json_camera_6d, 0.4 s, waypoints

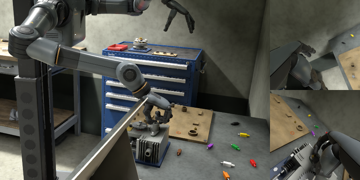R 82 122 1026, 0 94 33, 100 -1 2, 0, tips 15 36 107, 25 56 109, 6 44 67, -13 40 59. L 204 -283 1374, -5 95 32, -99 -7 7, 96, tips 17 13 122, 29 -106 123, 6 -107 125, -18 -107 121. Base. Camera 522, 4 -95 -32
{"right": {"position": [0.082, 0.122, 1.026], "rotation": [-0.019, -0.333, 0.943, 1.000, -0.007, 0.018], "gripper": 0.000, "thumb": [0.015, 0.036, 0.107], "index": [0.025, 0.056, 0.109], "middle": [0.006, 0.044, 0.067], "ring": [-0.013, 0.040, 0.059]}, "left": {"position": [0.204, -0.283, 1.374], "rotation": [-0.091, 0.312, -0.946, -0.995, -0.072, 0.072], "gripper": 0.096, "thumb": [0.017, 0.013, 0.122], "index": [0.029, -0.106, 0.123], "middle": [0.006, -0.107, 0.125], "ring": [-0.018, -0.107, 0.121]}, "base": [0.000, 0.000, 0.000]}

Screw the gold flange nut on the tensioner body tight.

{"right": {"position": [0.080, 0.124, 1.026], "rotation": [0.622, -0.167, 0.765, 0.783, 0.153, -0.603], "gripper": 0.000, "thumb": [0.019, 0.044, 0.102], "index": [0.024, 0.048, 0.104], "middle": [0.006, 0.045, 0.063], "ring": [-0.013, 0.041, 0.058]}, "left": {"position": [0.204, -0.283, 1.373], "rotation": [-0.091, 0.313, -0.945, -0.995, -0.071, 0.072], "gripper": 0.096, "thumb": [0.017, 0.013, 0.122], "index": [0.029, -0.106, 0.123], "middle": [0.006, -0.107, 0.125], "ring": [-0.018, -0.107, 0.121]}, "base": [0.000, 0.000, -0.001]}
